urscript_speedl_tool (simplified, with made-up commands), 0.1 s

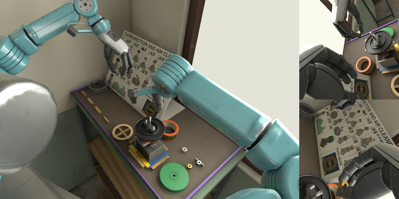R 43 401 446, 0 100 6, 1 -6 100, 6, tips 15 34 125, 24 55 125, 6 56 125. L -97 355 579, 0 100 0, -94 0 35, 25, tips 15 -27 124, 24 -66 125, 6 -67 125. Base. Camera 620, 2 64 77, 100 -4 0

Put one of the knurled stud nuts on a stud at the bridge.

right: speedl(in_tool([0.100, -0.030, 0.086, 0.00, 0.00, 0.00]), a=5)
right: rq_move(255)
right: set_thumb([0.000, 0.000, 0.000])
right: set_index([0.000, 0.000, 0.000])
right: set_middle([0.000, 0.000, 0.000])
left: speedl(in_tool([0.000, 0.000, 0.000, 0.00, 0.00, 0.00]), a=5)
left: rq_move(189)
left: set_thumb([0.000, 0.000, 0.000])
left: set_index([0.000, 0.000, 0.000])
left: set_middle([0.000, 0.000, 0.000])
set_base([0.000, 0.000, 0.00])
